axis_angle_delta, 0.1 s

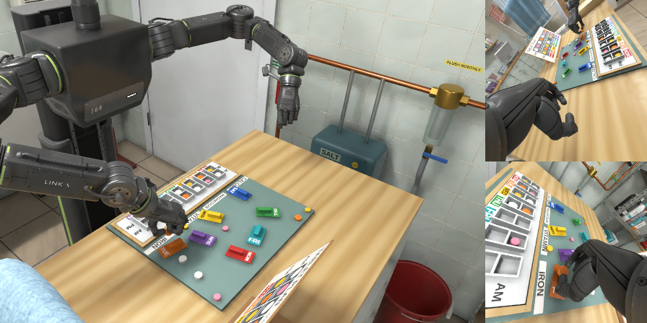R 474 -152 47, 0 -1 -100, 50 87 -1, 7, tips 15 25 90, 15 51 92, 6 37 57, -8 34 51, -18 34 46. L 469 315 131, 0 0 -100, -50 87 0, 10, tips 15 -24 91, 15 -55 92, 5 -36 62, -8 -34 55, -18 -33 50. Base. Camera 967 -589 699, -47 68 -57, 80 60 5

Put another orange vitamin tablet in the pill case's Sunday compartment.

right position: -6.6 0.5 -0.1; rotation: 0.53 0.83 0.16 0.5; gripper: 0.4; thumb: 0.0 0.2 -0.1; index: 0.0 -0.3 -0.1; middle: 0.0 0.0 0.1; ring: 0.0 0.0 0.0; little: 0.0 0.0 0.1
left position: 0.0 0.0 0.0; thumb: 0.0 0.0 0.0; index: 0.0 0.1 0.0; middle: 0.0 0.0 0.0; ring: 0.0 0.0 0.0; little: 0.0 0.0 0.0
base: 0.0 0.0 0.0
